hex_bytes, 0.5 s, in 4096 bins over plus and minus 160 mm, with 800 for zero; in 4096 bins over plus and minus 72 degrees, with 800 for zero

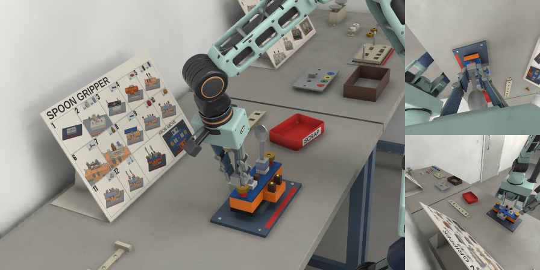R 21 668 1031, 17 94 30, -87 0 49, 23. Base. Camera 814, -4 48 87, 100 8 0

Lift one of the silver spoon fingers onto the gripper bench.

BB37F5B43800800800E4A800800800
